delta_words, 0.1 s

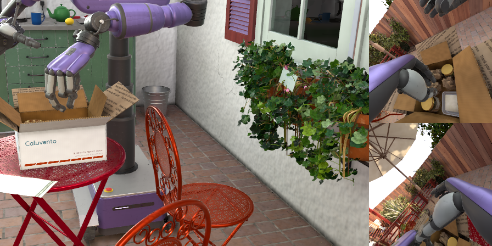R -649 309 1791, 70 16 -70, -70 -3 -71, 168, tips 26 -19 216, 37 182 218, 7 183 219, -22 184 213, -49 181 180. L -446 519 1753, 0 100 1, 64 -1 77, 19, tips 26 -59 218, 41 -105 219, 11 -105 219, -17 -70 116, -38 -68 104. Camera 1400, 1 31 95, 100 -3 0

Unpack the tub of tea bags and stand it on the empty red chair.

R right 0 tipaway 0t500500500i500500500m500500500r500500500l500500500 L left 2 down 29 near 3 tipnear 1t500500501i500500500m500500499r500500500l500500500
